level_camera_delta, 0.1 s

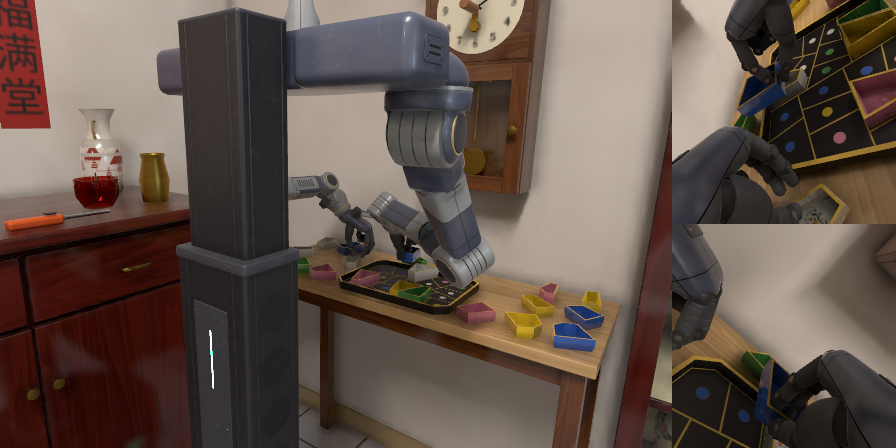R 201 375 1260, 16 95 25, 49 -30 82, 0, tips 15 41 124, 24 55 126, 6 54 125, -10 42 56, -22 42 51. L 76 403 1356, 1 100 -1, -96 1 26, 13, tips 15 -33 124, 23 -61 126, 6 -60 125, -10 -40 66, -21 -40 59. Base. Camera 452, 0 22 97, 100 -1 0

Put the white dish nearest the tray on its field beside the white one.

R492506509501493500500t502514495i498492497m499493497r500500501l500500500 L500500500500500500501t500499500i500500500m500500500l500500500 B500500500
